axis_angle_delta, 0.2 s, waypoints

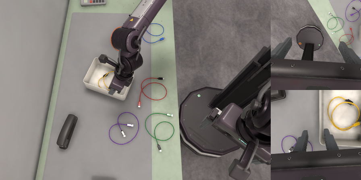R 490 -473 128, 27 -23 -93, -90 -39 -17, 36. L 507 -69 449, 0 0 -100, 0 -100 0, 110. Camera 707 -175 945, -30 -25 -92, -64 76 0

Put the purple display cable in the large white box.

right position: 3.2 4.7 -0.2; rotation: 0.12 0.01 -0.99 6.0; gripper: 4.0
left position: 0.2 0.0 -0.1; rotation: -0.99 0.11 -0.07 0.1
